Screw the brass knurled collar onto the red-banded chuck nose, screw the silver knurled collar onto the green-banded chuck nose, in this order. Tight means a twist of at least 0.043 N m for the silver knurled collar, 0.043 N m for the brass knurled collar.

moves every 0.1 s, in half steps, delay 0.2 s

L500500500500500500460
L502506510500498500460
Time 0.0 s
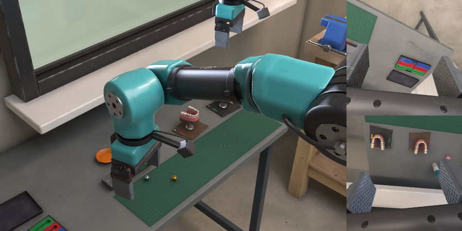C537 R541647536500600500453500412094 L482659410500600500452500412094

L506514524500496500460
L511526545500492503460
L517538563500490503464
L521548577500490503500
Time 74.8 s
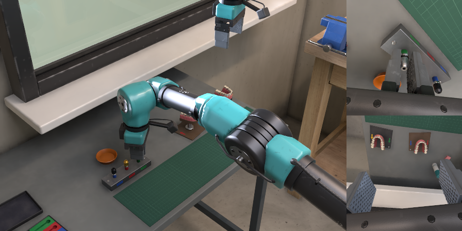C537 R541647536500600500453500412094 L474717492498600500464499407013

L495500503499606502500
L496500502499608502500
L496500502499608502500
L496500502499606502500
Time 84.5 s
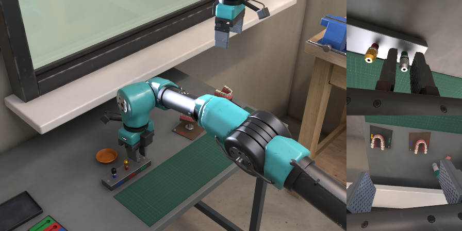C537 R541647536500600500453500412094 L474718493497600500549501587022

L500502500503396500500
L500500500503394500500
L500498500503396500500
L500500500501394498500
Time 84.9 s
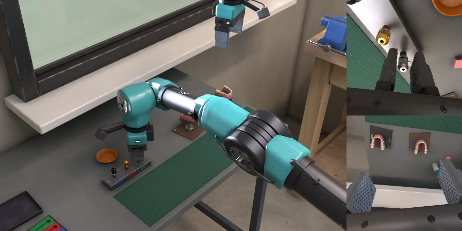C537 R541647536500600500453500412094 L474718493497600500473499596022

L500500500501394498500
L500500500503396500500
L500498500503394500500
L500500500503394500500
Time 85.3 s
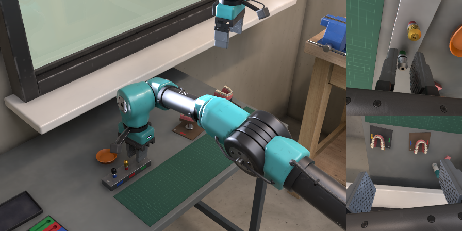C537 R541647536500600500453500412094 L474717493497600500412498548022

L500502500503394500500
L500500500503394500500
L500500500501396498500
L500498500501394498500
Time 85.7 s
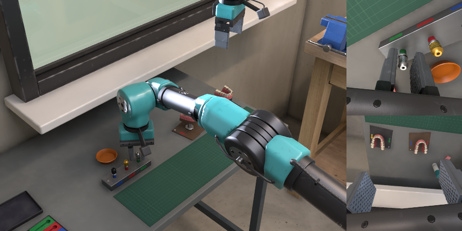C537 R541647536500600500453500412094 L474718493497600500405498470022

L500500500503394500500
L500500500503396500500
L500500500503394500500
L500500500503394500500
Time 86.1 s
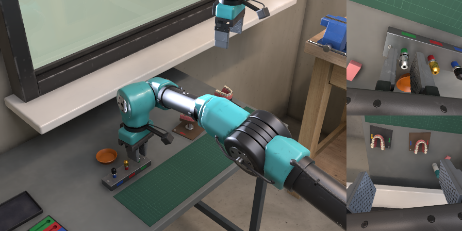C537 R541647536500600500453500412094 L474717493498600500454499411022

L500500500503394500500
L500500500503394500500
L500500500503394500500
L500500500503394500500
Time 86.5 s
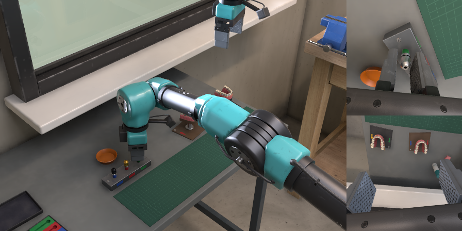C537 R541647536500600500453500412094 L474717493497600500532501405022

L500500500501396498500
L500500500501394498500
L500500500503396500500
L500498500503396500500
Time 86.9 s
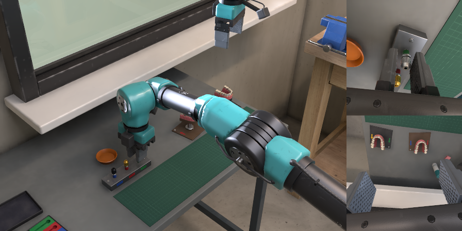C537 R541647536500600500453500412094 L474717493498600500590502457022

L500498500503394500500
L500502500502408501500
L500500500500448500500
L500500500500484500500
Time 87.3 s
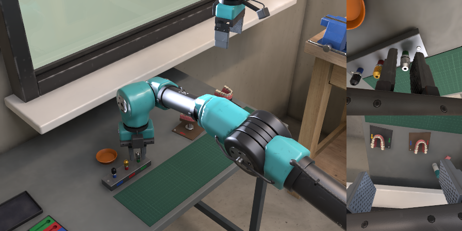C537 R541647536500600500453500412094 L474717493497600500595503530022

hold
L500500500500500500487
hold
hold
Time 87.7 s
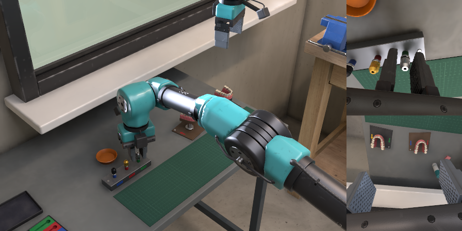C537 R541647536500600500453500412094 L474717493497600500593502537020

hold
hold
L498500499500502500495
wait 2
L498500499499544502500
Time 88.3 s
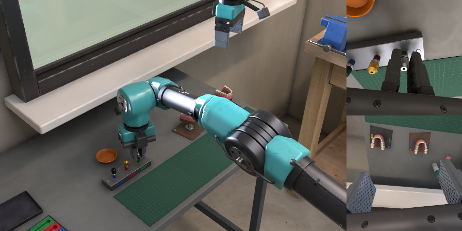C537 R541647536500600500453500412094 L474717493498600500593502537014

L498500499499588502500
L498500499497606500500
L497500497497606500500
L496500499499606502500
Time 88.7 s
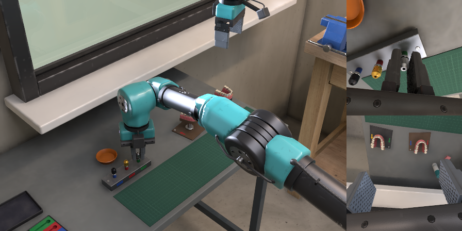C537 R541647536500600500453500412094 L474717493498600500600502496013

L496500499499608502500
L496500499497608503500
L493500499497608503500
L494500500499608502500
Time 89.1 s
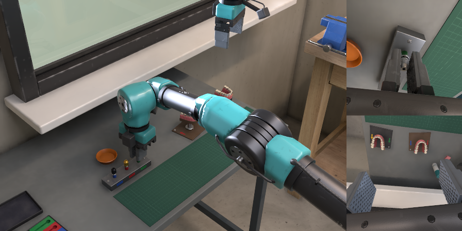C537 R541647536500600500453500412094 L474717493498600500568501426013

L494500500499606502500
L494500500499606502500
L493500502499606502500
L493500502499608502500
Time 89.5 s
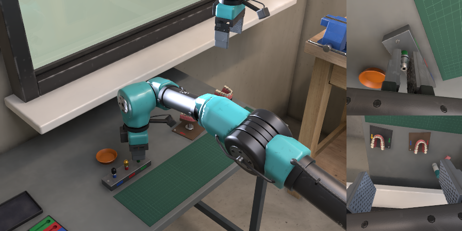C537 R541647536500600500453500412094 L474717492498600500494500400013

L496500502499608502500
L496500502499606502500
L496500502499606502500
L496500502499606502500
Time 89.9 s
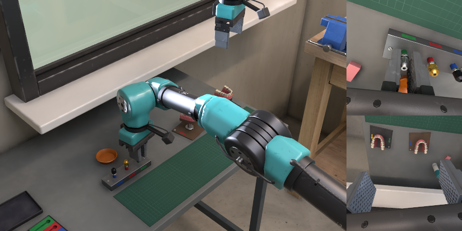C537 R541647536500600500453500412094 L474717492499600500419499442013

L496500502499606502500
L496500502499606502500
L496500502500608503500
L497500503500608503500
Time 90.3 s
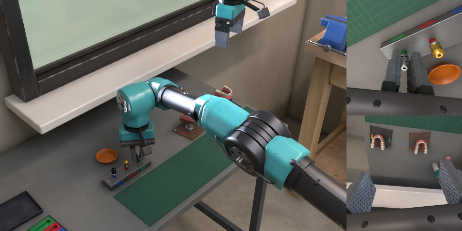C537 R541647536500600500453500412094 L474718492499600500400499508013

L496500502499608502500
L496500502499608502500
L496500502499606502500
L497500503499606502500
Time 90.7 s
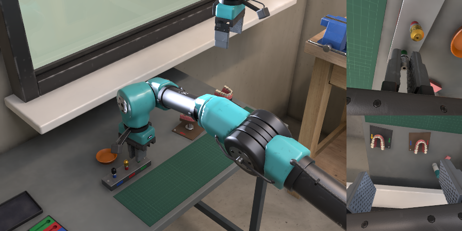C537 R541647536500600500453500412094 L474718492498600500436499577013

L497500503499608502500
L496500502499606502500
L496500502499606502500
L496500502499606502510
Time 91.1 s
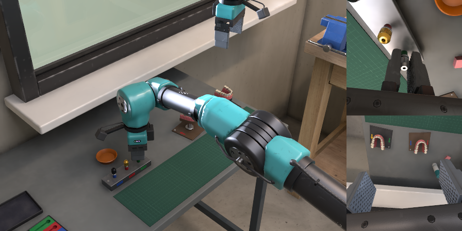C537 R541647536500600500453500412094 L474718492498600500510501599013

L496500502499580502509
L499500502500536503500
hold
L500498500
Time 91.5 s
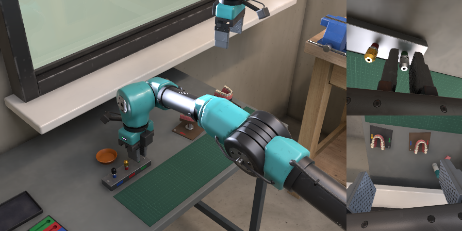C537 R541647536500600500453500412094 L474718493497600500568502573022

L499502502501472498500
L500500500501430498500
L500500500503402500500
L500500500503394500500
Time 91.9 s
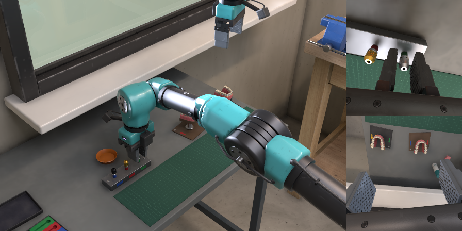C537 R541647536500600500453500412094 L474718493498600500557501582022

L500500500503396500500
L500500500501394498500
L500498500501394498500
L500502500503394500500
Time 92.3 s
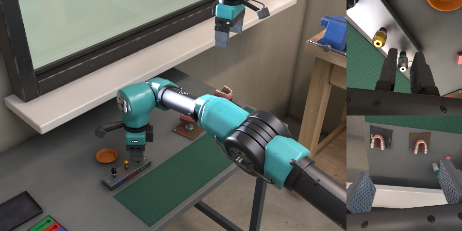C537 R541647536500600500453500412094 L474718493497600500482499598022

L500500500502396501500
L500500500501396498500
L500500500503396500500
L500500497503392500500
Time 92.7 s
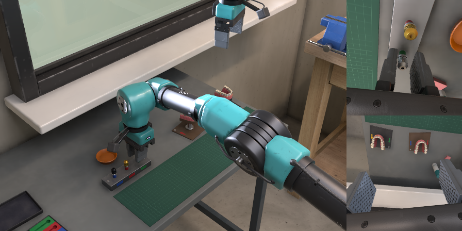C537 R541647536500600500453500412094 L474718493497600500417498556022

L500500500503394500500
L500500500503394500500
L500500500503394500500
L500500500503396500500
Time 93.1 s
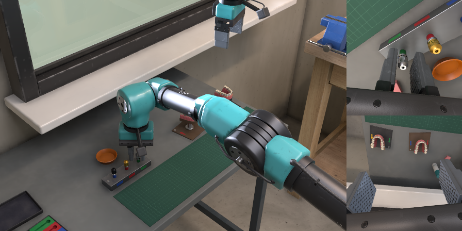C537 R541647536500600500453500412094 L474718493497600500405498470022

L500500500501396498500
L500500500501394498500
L500500500503394500500
L500500500503396500500
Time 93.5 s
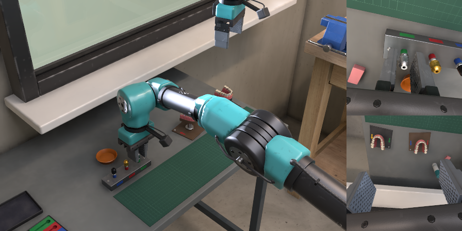C537 R541647536500600500453500412094 L474718493498600500446499416022

L500500500503394500500
L500502500503396500500
L500500500503396500500
L500500500503396500500
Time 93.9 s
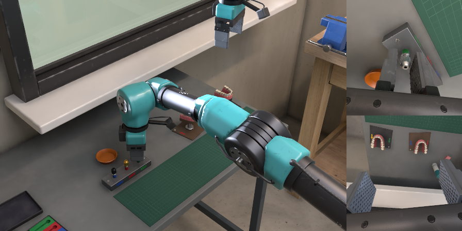C537 R541647536500600500453500412094 L474718493497600500532501405022

L500500500503394500500
L500498500503394500500
L500500500503394500500
L500500500503396500500
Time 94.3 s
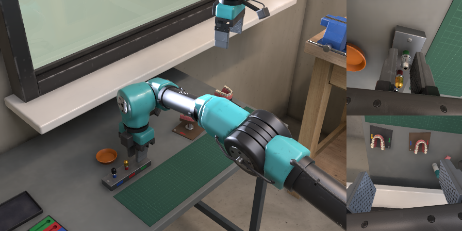C537 R541647536500600500453500412094 L474718493497600500585502448022

L500500500501394498500
L500500500501408498500
L500500500500446500500
hold
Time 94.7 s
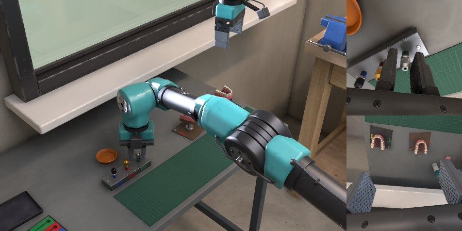C537 R541647536500600500453500412094 L474718493498600500597502523022

hold
L500502500500502500486
hold
L500500500
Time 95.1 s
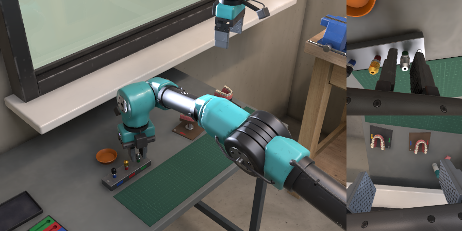C537 R541647536500600500453500412094 L474718493498600500593502537021

hold
hold
hold
L498500499500542500500
L498500499499586502500
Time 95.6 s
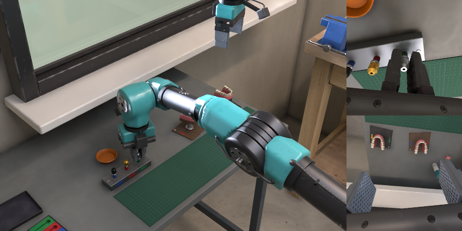C537 R541647536500600500453500412094 L474718493498600500593502537013

L498500499499604502500
L496500499497604500500
L496500499497606500500
L496500499499604502500
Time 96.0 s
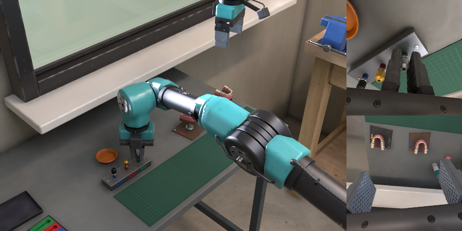C537 R541647536500600500453500412094 L474718493498600500595502468013

L496500499499604502500
L494500500499606502500
L494500500499604502500
L494500500500606503500
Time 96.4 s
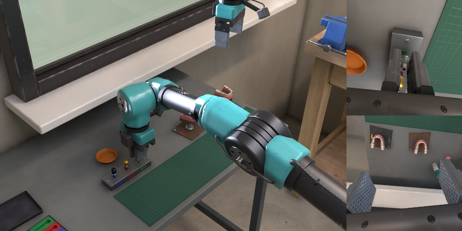C537 R541647536500600500453500412094 L474718493499600500553500415013

L494500500500606503500
L493500502499606502500
L493500502497606503500
L495500503499604502500
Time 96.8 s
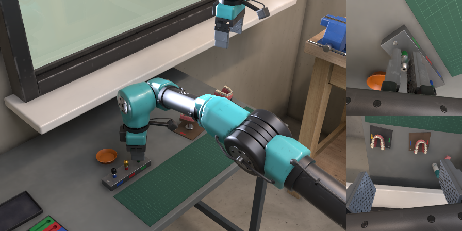C537 R541647536500600500453500412094 L474718492499600500477500403013

L496500502499606502500
L496500502499606502500
L496500502499604502500
L496500502499606502500
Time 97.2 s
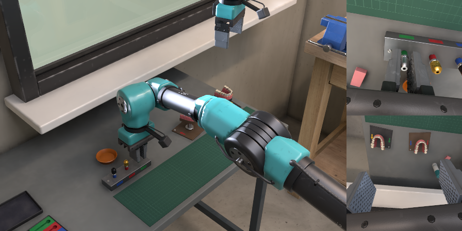C537 R541647536500600500453500412094 L474718492498600500415498447013

L496500502500600503500
L496500502500582503500
L496500502499564502500
L496500502499554502500
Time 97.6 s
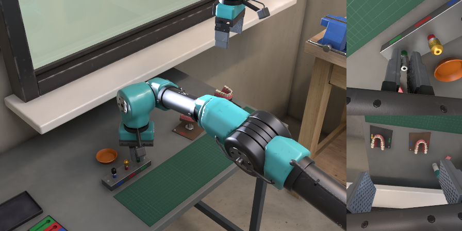C537 R541647536500600500453500412094 L474718492498600500403498525013

L496500502500552503500
L496500502500552503500
L496500502499552502500
L496498502499552502500
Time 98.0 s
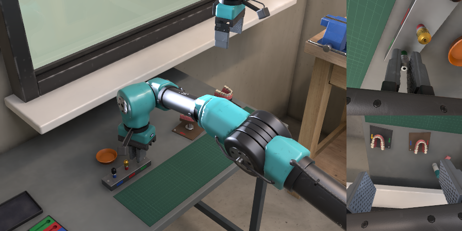C537 R541647536500600500453500412094 L474718492498600500420499561013

L496498502502552501500
L496498502502552501500
L496498502499552502500
L496498502499552502500
